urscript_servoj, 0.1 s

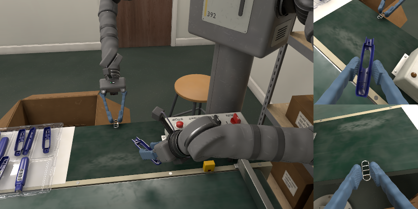R joints 45 71 -93 115 -156 2 29, 433 -197 20, 47 68 -56, 82 -57 -1, 16. L joints 43 42 -57 98 -107 74 -76, 497 69 91, -3 -72 -70, -100 4 0, 24. Camera 866 485 657, -56 -59 -58, -73 69 1
servoj([0.7771, 1.2305, -1.6232, 2.0034, -2.7305, 0.0294, 0.5038]) # right
rq_move(223) # right
servoj([0.7518, 0.7320, -0.9873, 1.7162, -1.8756, 1.2895, -1.3226]) # left
rq_move(205) # left

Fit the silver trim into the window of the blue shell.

servoj([1.0668, 1.2496, -1.8687, 2.0751, -2.6517, 0.0900, 0.4693]) # right
rq_move(230) # right
servoj([0.7838, 0.6724, -1.0141, 1.6726, -1.8888, 1.3050, -1.3339]) # left
rq_move(210) # left
